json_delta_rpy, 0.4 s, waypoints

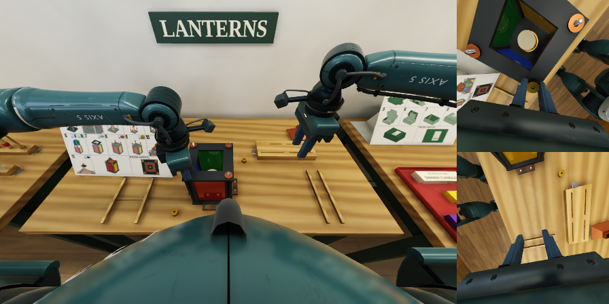R 399 -199 251, 0 0 -100, 100 0 0, 38. L 352 121 198, 1 1 -100, -95 -32 -1, 22. Base. Head 0 49. Camera 108 0 562, 66 0 -75, 0 -100 0

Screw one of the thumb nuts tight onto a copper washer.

{"right": {"position": {"x": 0.2, "y": 0.5, "z": -0.3}, "rotation": {"roll": -0.1, "pitch": 0.0, "yaw": 0.2}}, "left": {"position": {"x": 0.0, "y": -1.1, "z": 1.0}, "rotation": {"roll": 0.8, "pitch": 0.6, "yaw": -48.5}, "grip": 0.00}, "base": {"forward": -0.2, "left": -0.4, "turn_left": 0.0}}
